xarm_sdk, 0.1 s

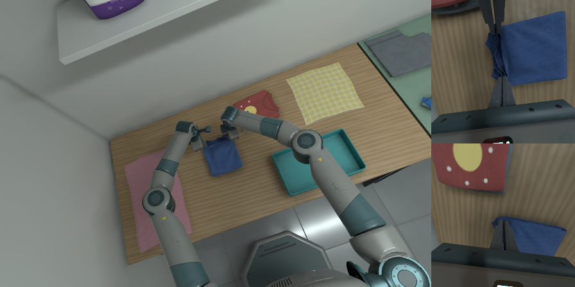R 793 29 45, 13 14 -98, -99 2 -13, 4. L 796 169 44, 6 -10 -99, -100 1 -6, 2. Base. Camera 261 29 1207, 41 6 -91, -30 -93 -20
right.set_servo_cartesian([793.5, 29.3, 45.2, -172.6, 8.0, -90.1])
right.set_gripper_position(25)
left.set_servo_cartesian([796.4, 168.6, 44.4, -176.4, -5.8, -90.8])
left.set_gripper_position(12)
base.move(0.0, 0.0, 0.0)

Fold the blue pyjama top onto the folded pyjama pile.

right.set_servo_cartesian([795.0, 29.2, 44.8, -172.6, 8.0, -90.1])
right.set_gripper_position(144)
left.set_servo_cartesian([797.5, 167.3, 44.9, -177.0, -5.8, -90.8])
left.set_gripper_position(145)
